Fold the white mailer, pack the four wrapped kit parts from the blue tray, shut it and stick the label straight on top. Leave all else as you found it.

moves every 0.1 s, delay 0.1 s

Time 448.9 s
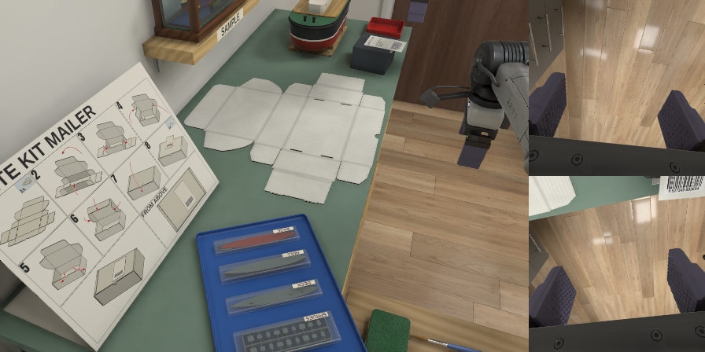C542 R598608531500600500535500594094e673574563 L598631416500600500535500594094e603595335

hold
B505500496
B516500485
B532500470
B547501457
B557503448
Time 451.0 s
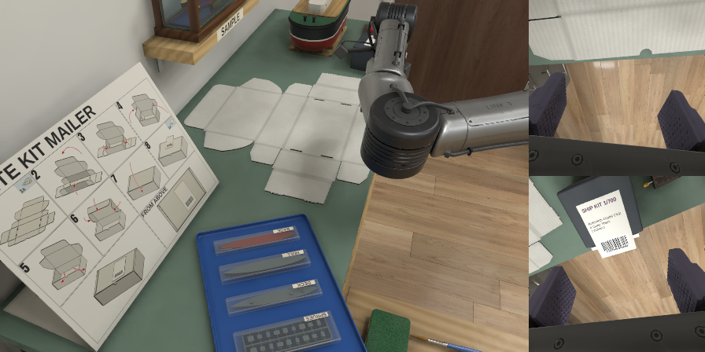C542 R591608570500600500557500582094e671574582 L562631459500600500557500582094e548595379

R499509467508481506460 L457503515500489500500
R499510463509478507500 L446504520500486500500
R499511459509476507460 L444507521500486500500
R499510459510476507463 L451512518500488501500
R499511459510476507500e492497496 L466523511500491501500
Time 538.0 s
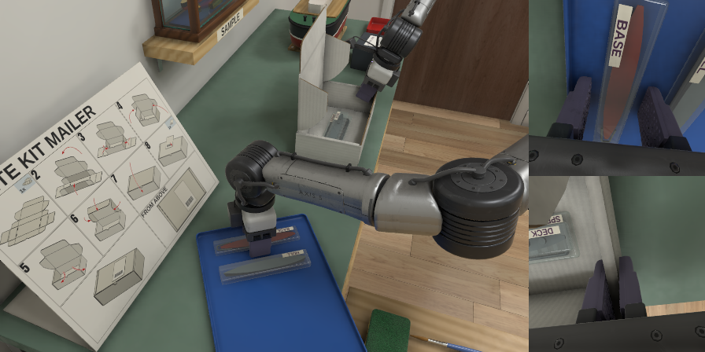C542 R564650498468594512533500594009e628561539 L494661383500600500525500403049e564598345

hold
hold
hold
hold
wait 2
L500488500
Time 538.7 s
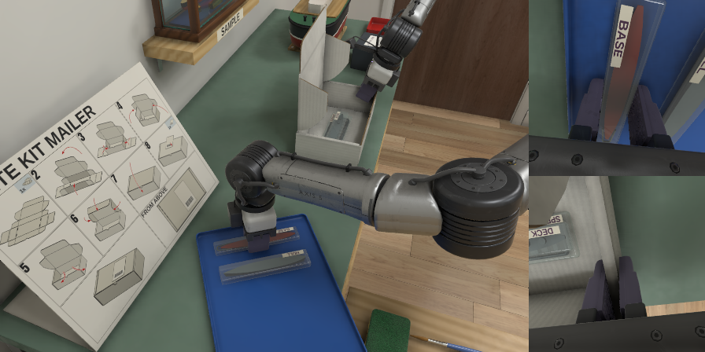C542 R564650498468594512533500594009e628561539 L494661383500600500525500403028e564598345

L500475500
L500461501
L503454503500498500500
L511457511500493500500
L521468519500488500500
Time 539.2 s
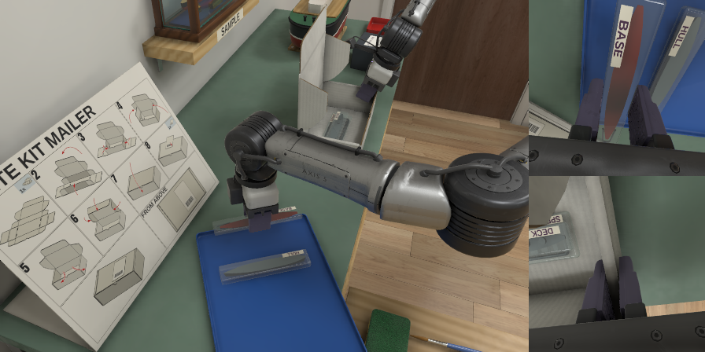C542 R564650498468594512533500594009e628561539 L495644384500600500527500404028e565595343

Re500500500 L532483529500482500500e506493493
L540492535500477500500
L544497540500475500500
L546499541500474499500
L546499541500473499500
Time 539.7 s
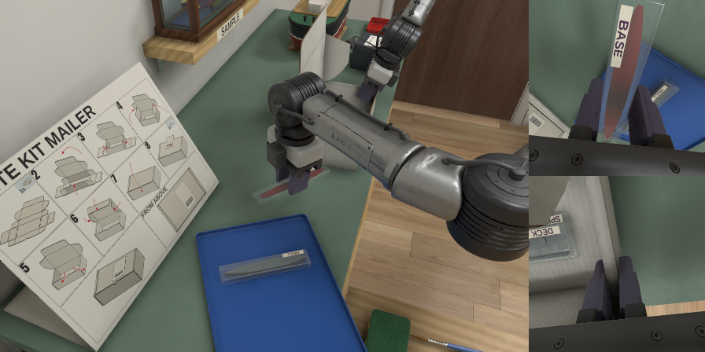C542 R564650498468594512533500594009e628561539 L513637400499600500559500419028e568592339

L546499541500473499500
L546499543500474499500
L546499546501475499500e486498517
Re500499499 L542500551501478500500e480496526
L538501557501483500500
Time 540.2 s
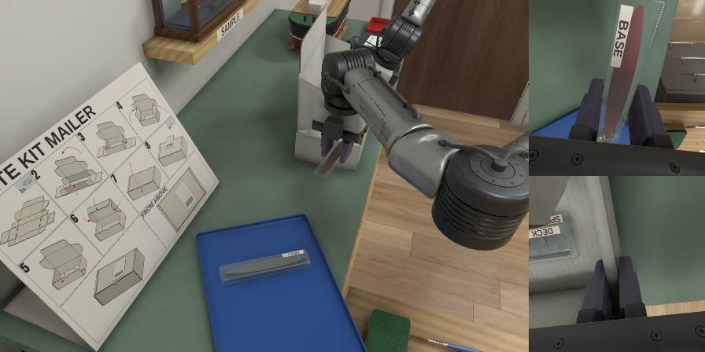C542 R564650498468594512533500594009e628561539 L537636422499600500588500453028e565592344

L532502562500490499500
L525501564500495499500
L513502564
L502503562e478500560
L491504555e484500554
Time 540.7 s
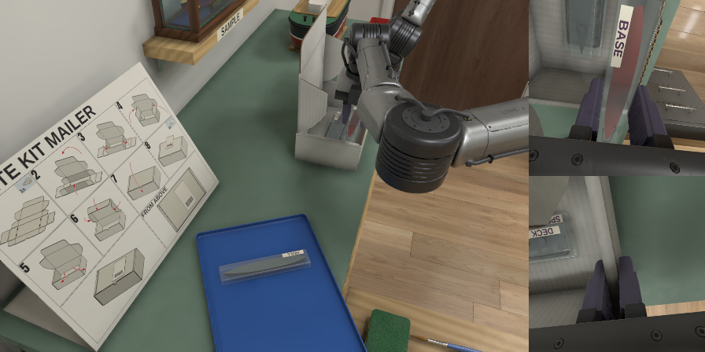C542 R564650498468594512533500594009e628561539 L549637453500600499594500465028e551592368

L484507545e489502545
L484517530e494506531
L490527517
L495534507
L498535502
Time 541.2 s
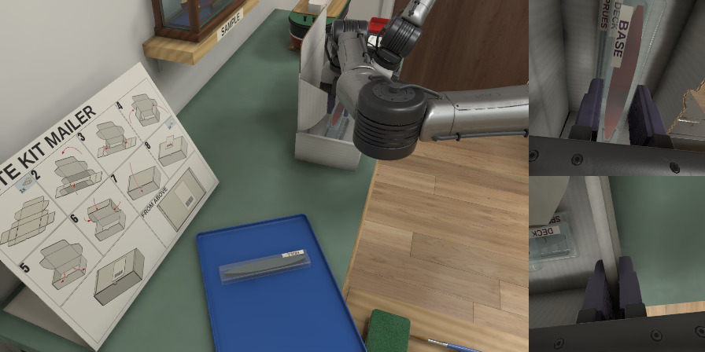C542 R564650498468594512533500594009e628561539 L543645470500600499594500465028e546594389

L499529500
L500519499
L500509499
hold
hold
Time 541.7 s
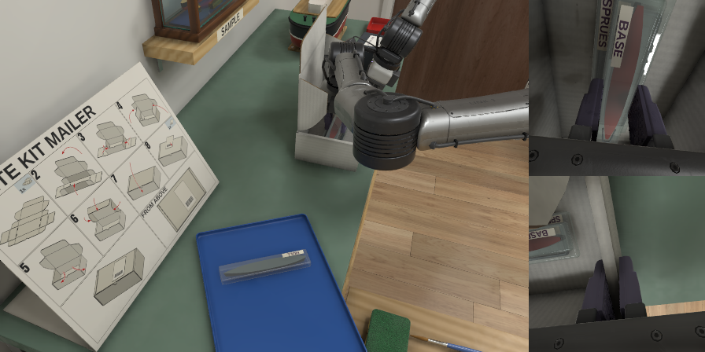C542 R564650498468594512533500594009e628561539 L543656471500600500594500465028e546600390

hold
L500500500500500500523
hold
hold
hold
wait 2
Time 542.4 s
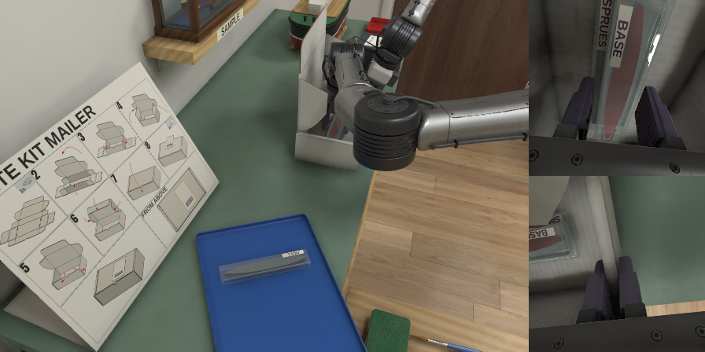C542 R564650498468594512533500594009e628561539 L543656471500600500594500465048e546600389

L500494500
L499482500
L500470500
L501461498
L505463491e500480491
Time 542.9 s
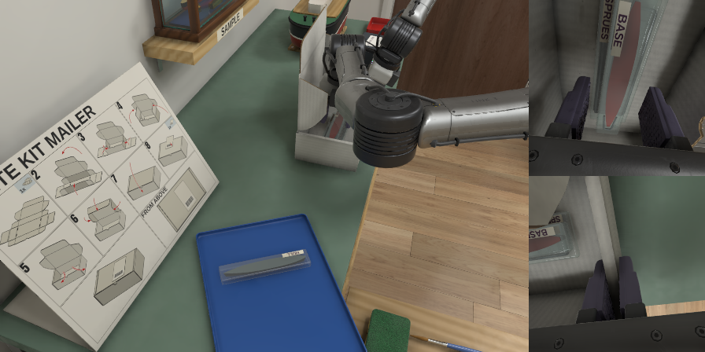C542 R564650498468594512533500594009e628561539 L543649470500600500594500465051e546598389

L510472481
L514485467
L516493453
L509497442
L497498436
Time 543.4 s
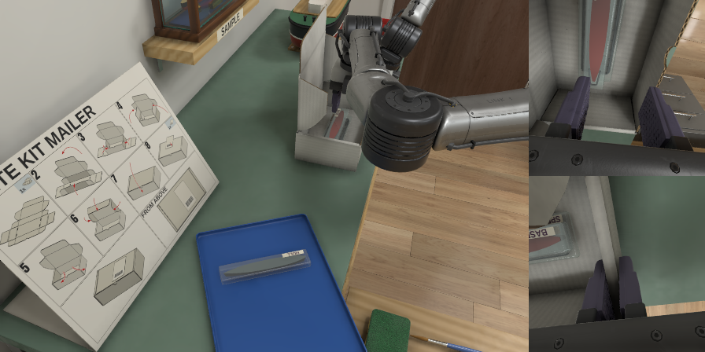C542 R564650498468594512533500594009e628561539 L548637458500600500594500465051e549592376

L484499434500502499500
L477499435500505499500
L471500437499510500500
L466501440499516500500
L462502442500521500500
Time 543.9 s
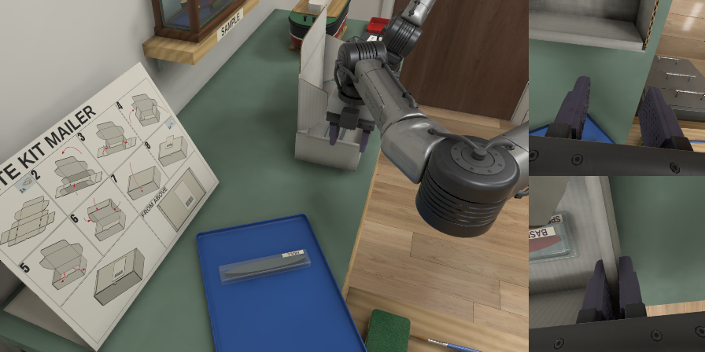C542 R564650498468594512533500594009e628561539 L540636425500600500591500459051e562593347

L459503443500524500500
L458503444500526501500
L457503445500527501500
L457503445500527501500
L457503445499527500500
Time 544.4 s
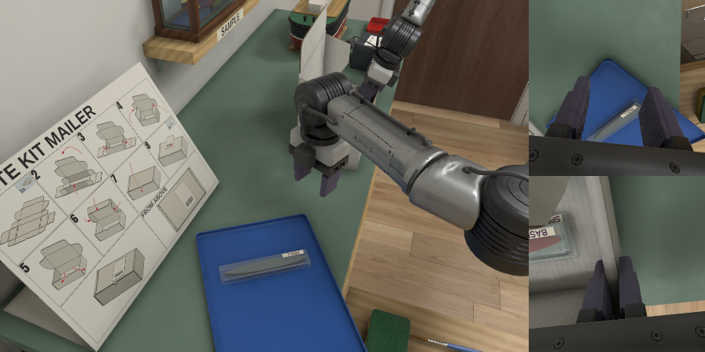C542 R564650498468594512533500594009e628561539 L520638396500600500567500425051e573593334

L460502447499525500500
L463503452500523501500
L470506462500519501500e496499503
L479513474500514501500e495499504
L487519487499508501500e495501503
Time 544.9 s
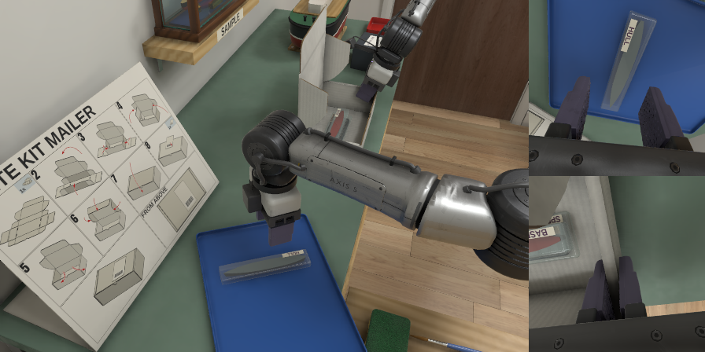C542 R564650498468594512533500594009e628561539 L501639371500600500531500405051e573593334

L494523496e496504503
L498518501e498503501
L500510501500500500500e499501501
Le500499500
hold
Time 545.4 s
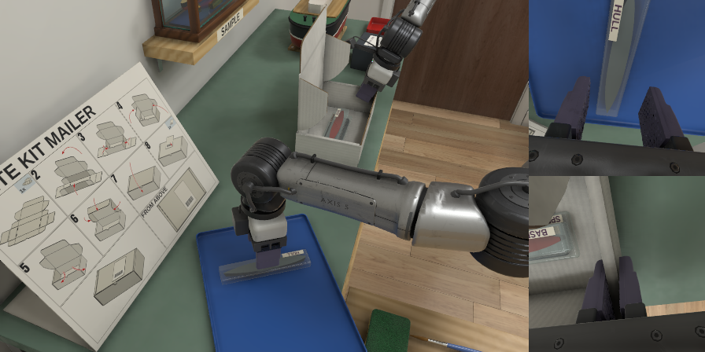C542 R564650498468594512533500594009e628561539 L498648367500600500524500403051e572594335

hold
L500508500
L501517501
L501524501
L501525501
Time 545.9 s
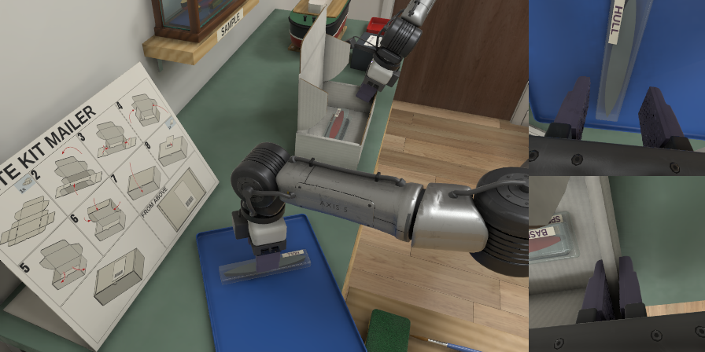C542 R564650498468594512533500594009e628561539 L497651367500600500524500403051e572594335

L501521500
L500515500
L500508500
hold
hold
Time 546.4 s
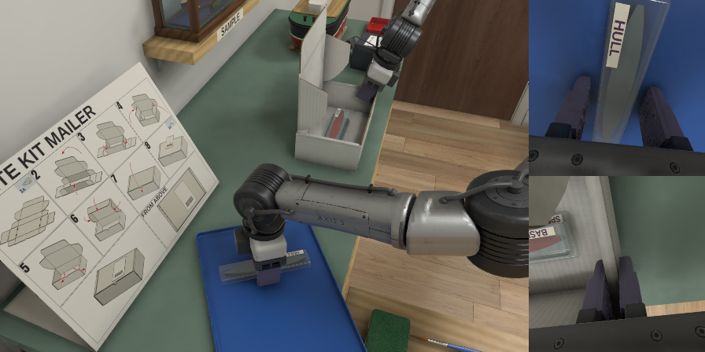C542 R564650498468594512533500594009e628561539 L498660368500600500524500403051e571596336

hold
L500500500500500500476
hold
hold
hold
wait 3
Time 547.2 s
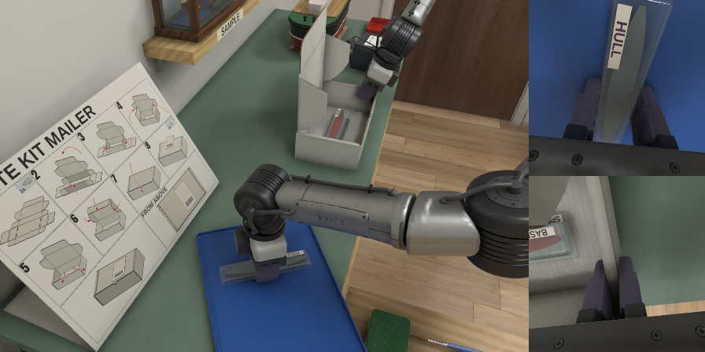C542 R564650498468594512533500594009e628561539 L498660368500600500524500403033e571596336

hold
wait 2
L500488500
L500475500
L500460502500499500500
L503454504500497500500
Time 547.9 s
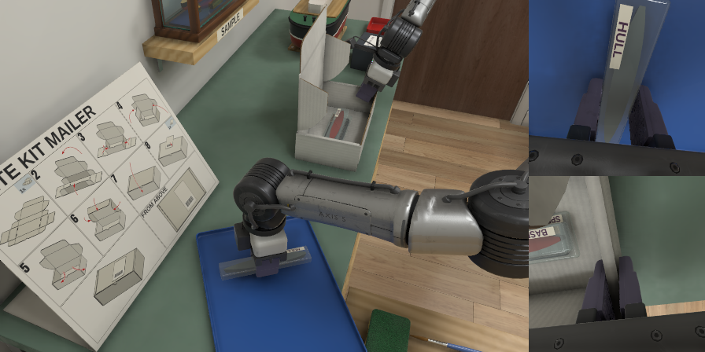C542 R564650498468594512533500594009e628561539 L498656368500600500524500403030e572595336

L509457512500494500500
L517469522500489500500
L527483537500483500500
L535492547500478500500
L540497553500476499500
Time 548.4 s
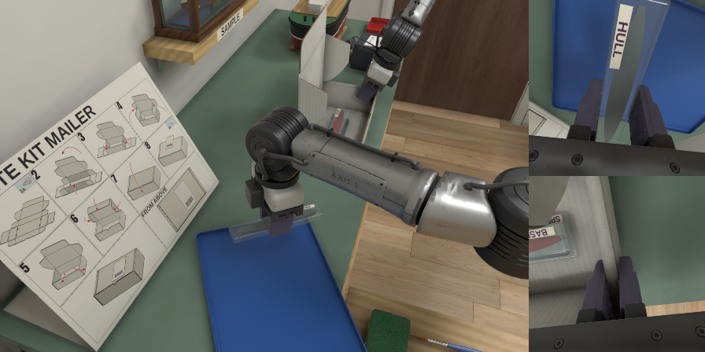C542 R564650498468594512533500594009e628561539 L504638376499600500539500408030e574593333

L541498554501474499500
L542499555501474499500
Re500501500 L542499556501474500500e488497513
L542500557500474499500
L541498557500474499500
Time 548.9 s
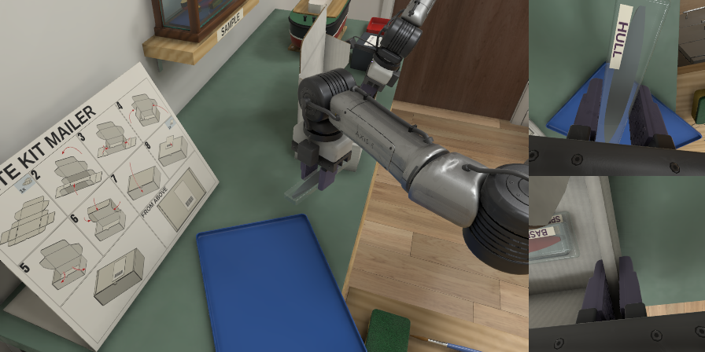C542 R564650498468594512533500594009e628561539 L525637403499600500575500433030e571592336

L539500558500478499500
L535500561501482500500
L530501563501488500500
Re500500500 L525501565501494499500e469497554
L517502565500498499500
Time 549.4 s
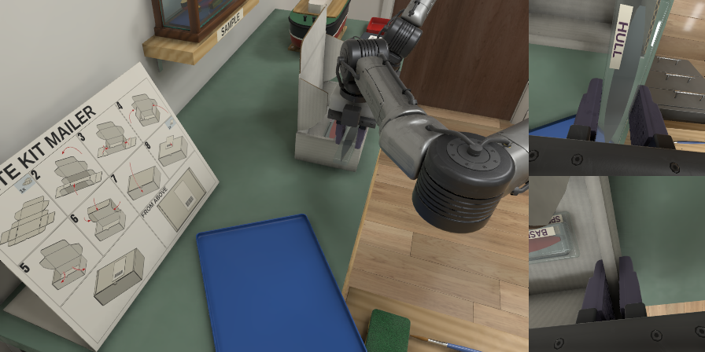C542 R564650498468594512533500594009e628561539 L544636433499600500593501463030e558592353

L509502564
L496503559
L485505552
L483512538
L487520524
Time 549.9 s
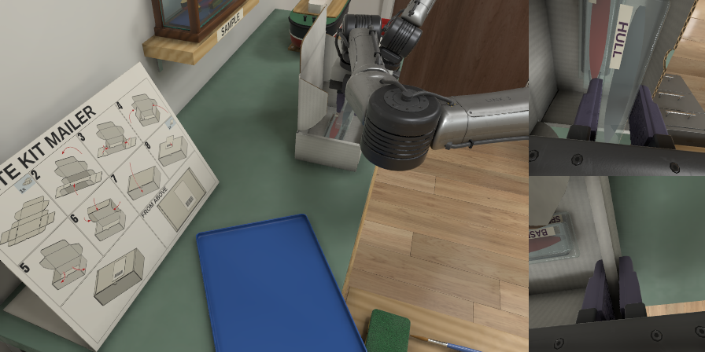C542 R564650498468594512533500594009e628561539 L546638464500600499594500465030e547592383

L493529510e499511509
L497533503e500512502
L499528500e500509501
L500519499
L500507500
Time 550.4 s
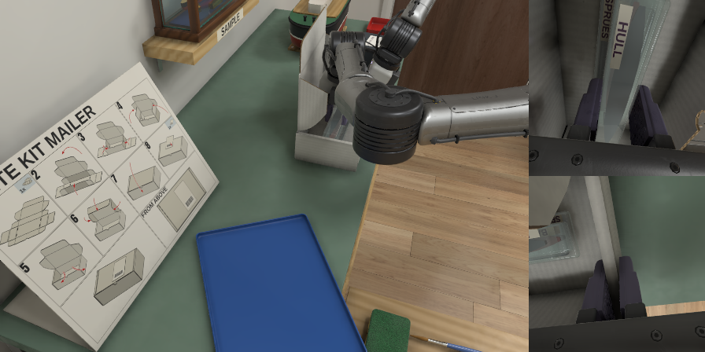C542 R564650498468594512533500594009e628561539 L543651471500600499594500465030e546598390

hold
hold
hold
L500500499500500500512
hold
hold
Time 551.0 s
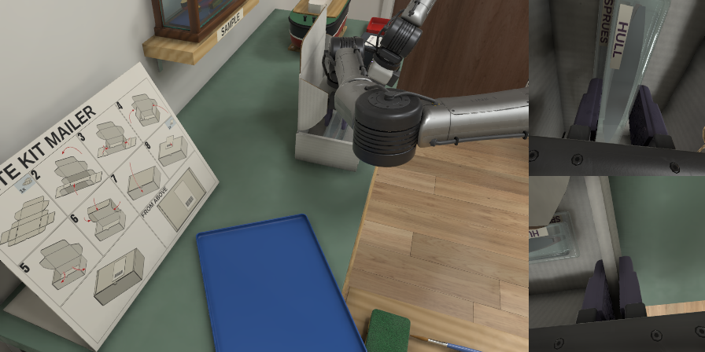C542 R564650498468594512533500594009e628561539 L543653471500600500594500465030e546598390

hold
hold
hold
L500494500
L500483500
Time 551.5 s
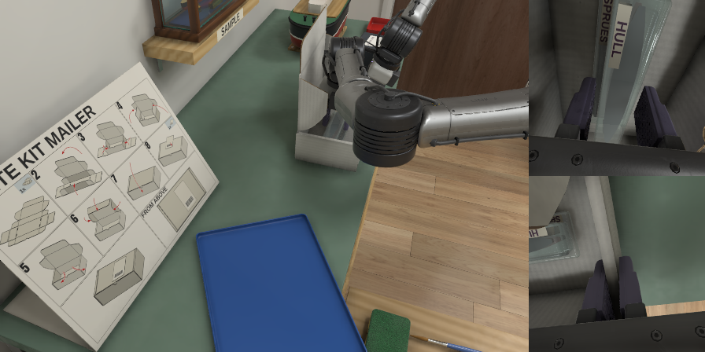C542 R564650498468594512533500594009e628561539 L543653471500600500594500465042e546598389

L501466500
L503451500
L505439499
L507434498e501470499
L506431494e502468498
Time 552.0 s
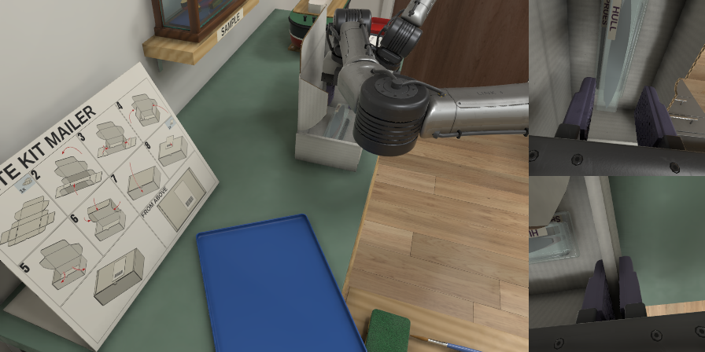C542 R564650498468594512533500594009e628561539 L544634470500600500594500465042e546591389

L502431491500500500500e504466495
L498435487
L496439486
L496450488e507471494
L496464491e508470494
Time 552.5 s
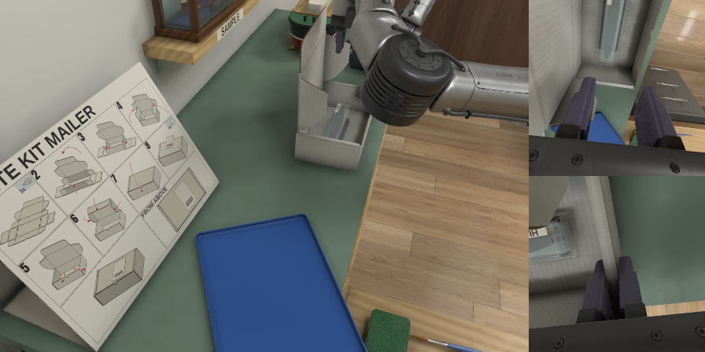C542 R564650498468594512533500594009e628561539 L545600465500600500594500465042e548575386

L498479494e506479495
L499491497e503491498
hold
hold
hold
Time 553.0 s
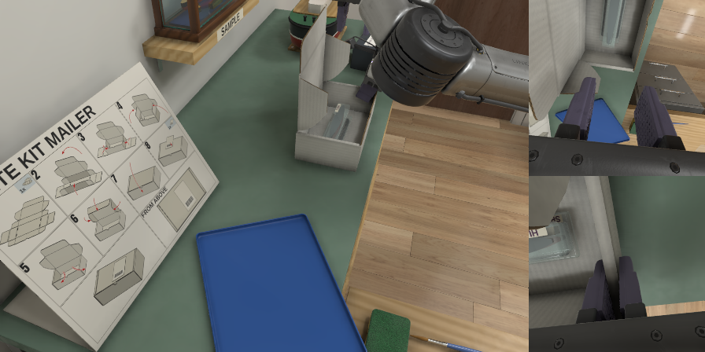C542 R564650498468594512533500594009e628561539 L544590463500600500594500465042e550567384

hold
hold
L500501501
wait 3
L488499504500500499488
L475498508
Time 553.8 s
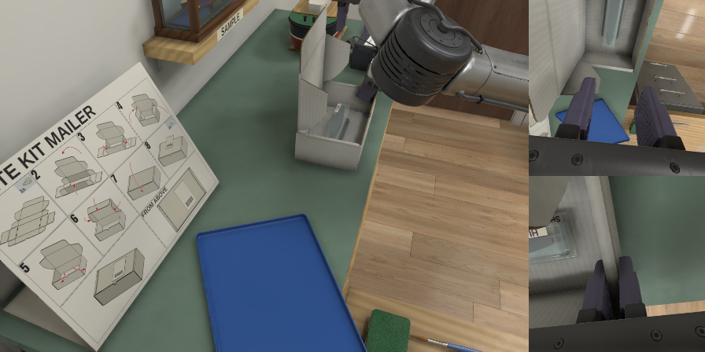C542 R564650498468594512533500594009e628561539 L544590463500600500594500465042e550567385

L462497513499499498500e499493520
L456496516e500488526
L460499514499500499500e500492525
L471505510500500499500e499500517
L485519505
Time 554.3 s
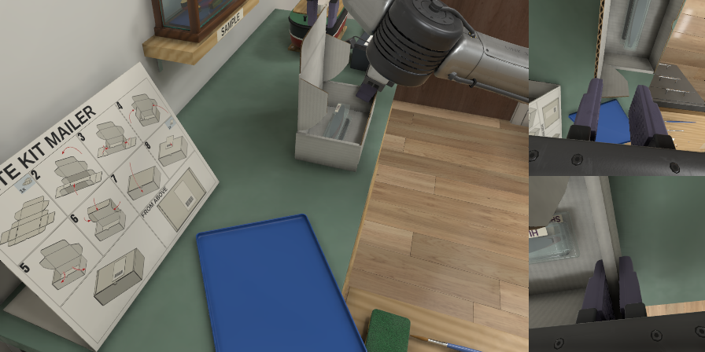C542 R564650498468594512533500594009e628561539 L527589469503600499594496466030e550564395

L494531502
L500535500
L501527500
L501515500
hold
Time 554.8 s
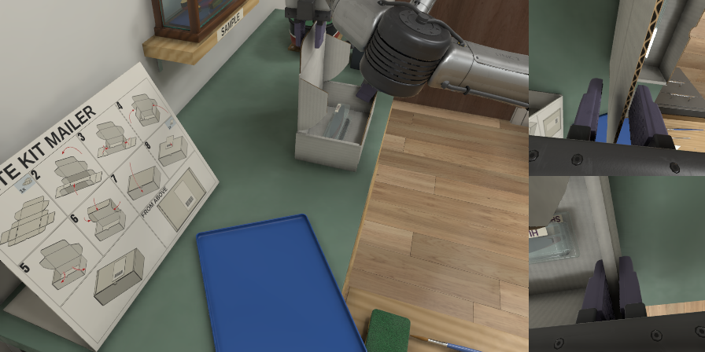C542 R564650498468594512533500594009e628561539 L523602470504600499594496466030e548570395

hold
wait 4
L500499500
hold
hold
hold
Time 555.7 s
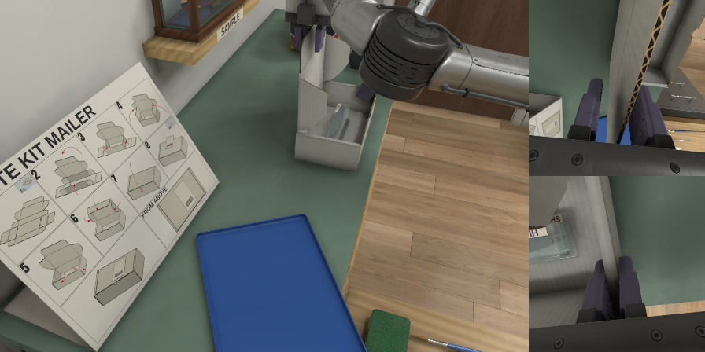C542 R564650498468594512533500594009e628561539 L523603470504600499594496466030e548571395

L501501499502500506494
L503501499504500513500
L504501498506500517500e503496480
L504501499507500518500e504496479
L504501498507500519494
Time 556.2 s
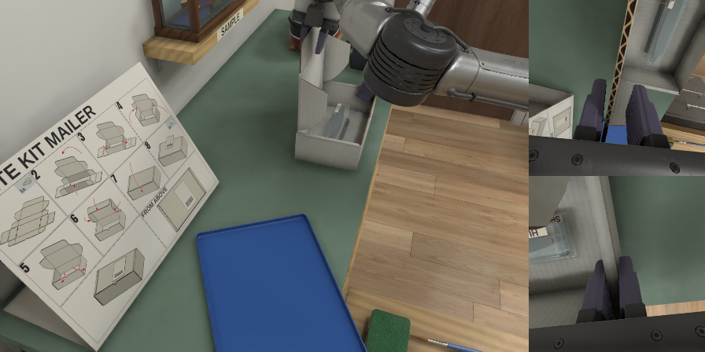C542 R564650498468594512533500594009e628561539 L524603470486599505593515466024e549570390

L504501498507500520500
L504502498508500522494
L505503498509500524500
L505504498509500527496
L505505498510500529500
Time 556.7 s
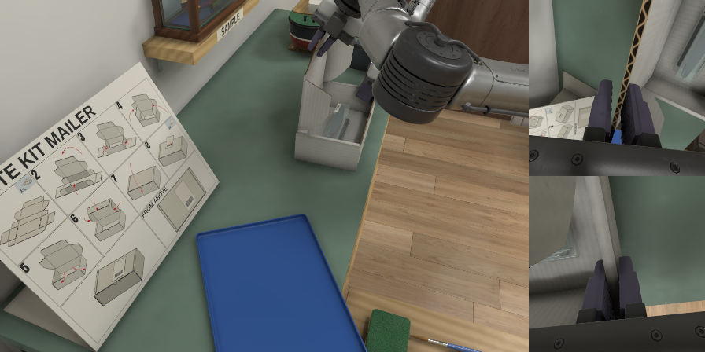C542 R564650498468594512533500594009e628561539 L527604469450585518580553471011e550571380

L503506498510500530497
L503507498510500530500
L502506499510500530497e498514496
L502506499510500530500e497516499
L501505499511500531500e496519501
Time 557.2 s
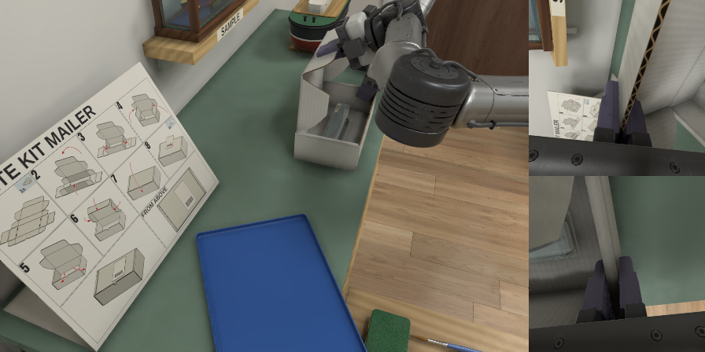C542 R564650498468594512534500594009e628561539 L529606468416545531542589485003e550577375

L501505499510500531500e496522507
L501505499510500530500e496522509
L501505499510500530504e496522512
L500505499509500527500
L500504500507500522500
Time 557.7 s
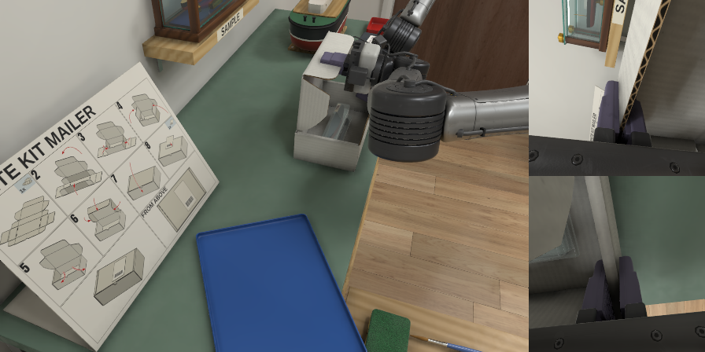C542 R564650498469594512534500594009e628561539 L530609468407490534491600504002e548587378

L500503500504500513500
hold
hold
hold
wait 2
L499498499496499490540
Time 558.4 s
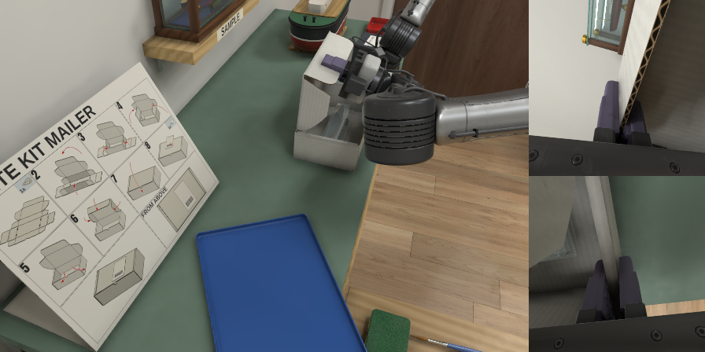C542 R564650498469594511534500594009e628561539 L530610468409474534476597509002e548592380

L500495499493499480540e503485492
L502492498490500473540e505477489
L504490498489500470540e505475488
L506486497489500469540e506473489
L509484497489500469540e506472491
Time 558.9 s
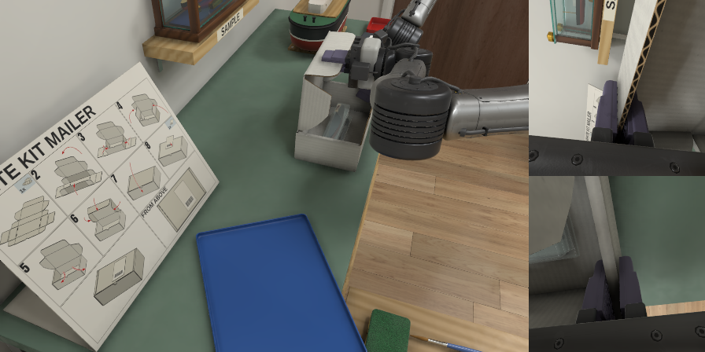C542 R564650498467594512534500594009e628561539 L531607467406511533511599496009e549584376

L510481497489500469540e506473494
L510477497489500468538e506472497
L507475498489500469500e505475501
L503476499489501469500e504478506
L494484503489501469500e501484512
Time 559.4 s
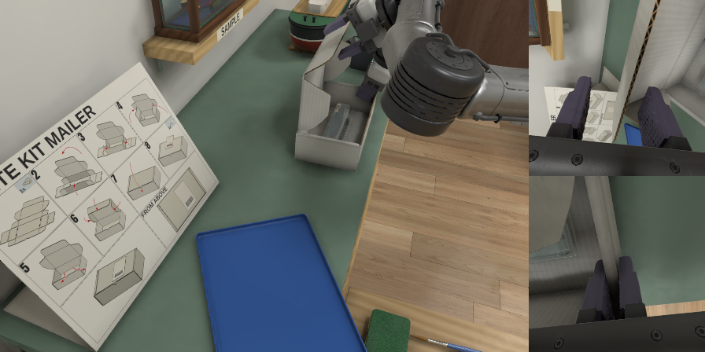C542 R564650498468594512533500594009e628561539 L535597466427564526560577478054e552570374

L486492506489500468500
L480498508489499468500
L479499508489500469500
L482505506491500473500
L488513504492500477500
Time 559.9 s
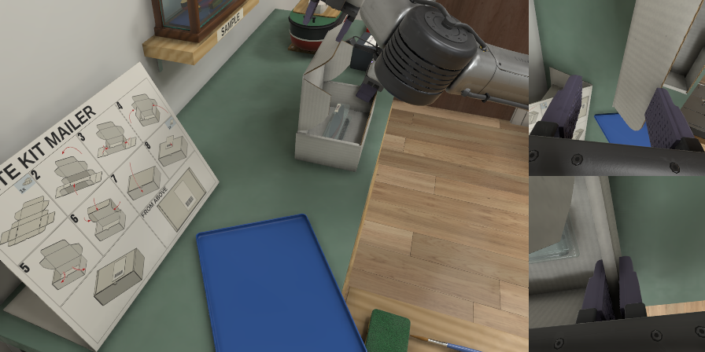C542 R564650498468594512533500594009e628561539 L528592468473596510590528467065e551565385

L496522501494499484500
L504528499496500489500
L513529495498500495500e498511493
L519527493e499509488
L518526493e500508486
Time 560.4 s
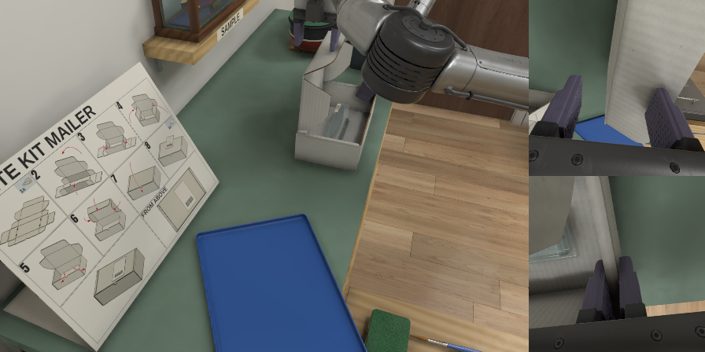C542 R564650498468594512533500594009e628561539 L527602469500600500594500466065e548570391

L513523494
L507514497
hold
hold
hold
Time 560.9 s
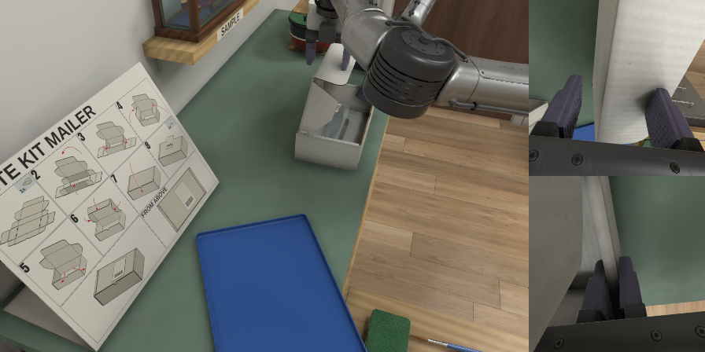C542 R564650498468594512533500594009e628561539 L533611467500600500594500466065e548573387

R499495499500500500515 L500501499500500500483
R498488497500501500500
R498478497
R500472499 L499501501
R508473507501500501500e513479506
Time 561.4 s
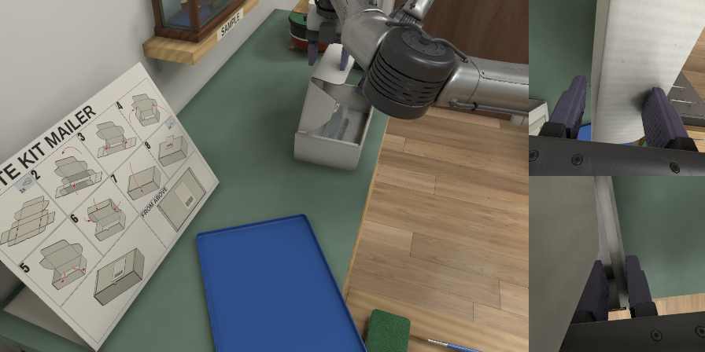C542 R563644497468594512534500594024e629559539 L533611466501600500594499466053e548573387

R517476514501500503500e519475511
R528478523502500506500 L502504500
R535479529502500507500 L504506499
R539479531503500507500 L506508498
R538481531503500507500e540477525 L507509498500500501500
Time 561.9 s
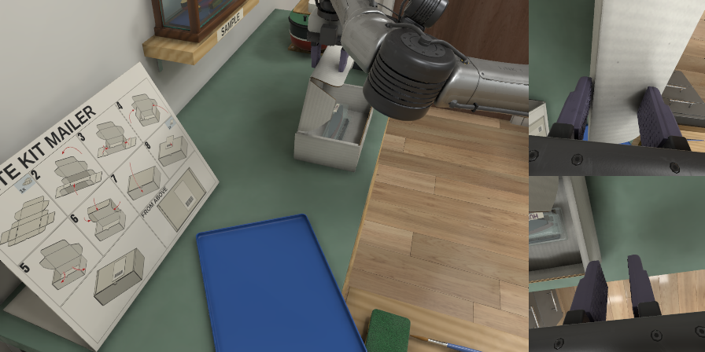C542 R575632507460590515534500594024e641546546 L534612466501600500594499466049e548574386

R530485525502500506500e534482519 L510514497501500504500
R521490517501500504500 L513519496503500508500
R511495508 L515522495505500514500
L515523494507500519500
L514522495508500522500
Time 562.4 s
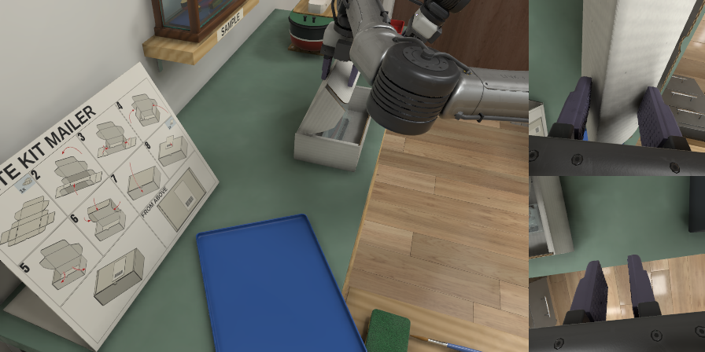C542 R587626516453587517534500594024e656539555 L540620464487599505593514466049e549576381

L514521495508500523500
R500500500 L513520495508500522497
L512520495508500522496
L511521496507500522509
L510521497507500522500e497513502
